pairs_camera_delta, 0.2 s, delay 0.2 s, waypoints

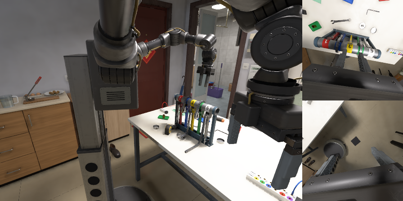R 201 111 294, 0 94 34, 12 33 -93, 110. L 360 -111 1027, -11 96 26, 57 27 -77, 35. Base. Camera 623, 0 -94 -33

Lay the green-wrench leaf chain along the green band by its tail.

done
